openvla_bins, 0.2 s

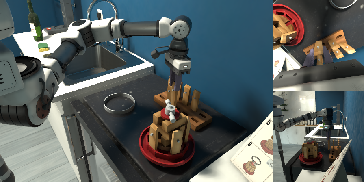R 149 -23 795, 1 84 54, -32 -51 80, 29. Base. Camera 568, 0 -84 -54

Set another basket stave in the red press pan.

99 140 100 129 175 160 41 128 128 128
